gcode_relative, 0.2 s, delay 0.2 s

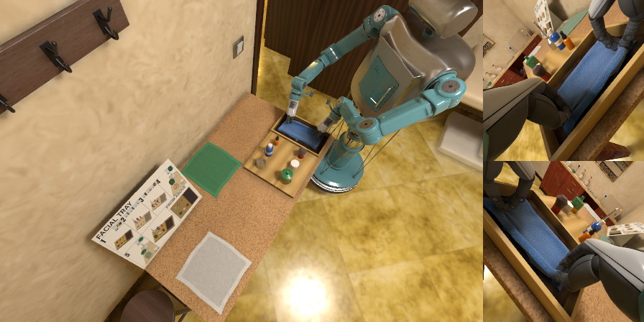R 477 -98 32, -1 0 -100, 59 81 0, 0, tips 17 42 122, 21 58 125, 6 57 125. L 348 40 32, 0 0 -100, -87 -50 0, 0, tips 15 -46 121, 20 -54 124, 5 -53 124. Base. Camera 991 701 1223, -12 -45 -89, -97 24 1

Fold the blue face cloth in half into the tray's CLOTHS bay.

T1 G91 G1 X1.1 Y0.9 Z6.6 A0.0 B0.0 C0.0 S0.0
T2 G91 G1 X2.3 Y2.2 Z7.2
T2 M100 (index) 0.4 1.2 -0.5
T2 M100 (middle) -0.1 1.1 -0.6
